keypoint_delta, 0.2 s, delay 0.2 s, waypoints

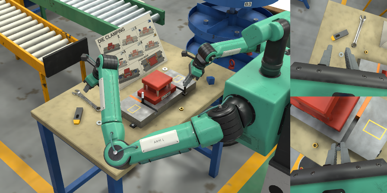R 200 1147 1579, -45 89 2, 5 0 100, 10. L -252 1000 1349, -46 82 34, 59 0 81, 32. Base. Camera 1245, 0 62 79, 100 1 0

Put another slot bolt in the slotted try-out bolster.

R496500504501499509500500489 L500500500498500497503500504 B500500500
